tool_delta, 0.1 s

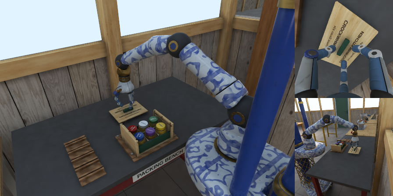R -139 597 929, 0 100 0, -55 0 84, 49, tips 0 -32 147, 28 16 147, -28 16 147. Base. Camera 660, -2 52 86, 100 5 0

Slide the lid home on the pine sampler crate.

R503499517500500500489t500505500i495497500m505497500 B500500500
